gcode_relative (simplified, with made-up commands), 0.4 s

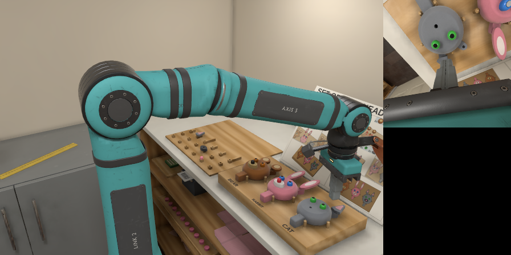R 580 10 105, 0 0 -100, 11 99 0, 0. Base. Camera -10 -617 666, 28 87 -41, 95 -32 -3

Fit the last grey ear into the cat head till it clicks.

G91 G1 X-21.3 Y88.1 Z2.5 A-0.2 B-0.2 C4.6 S38.0
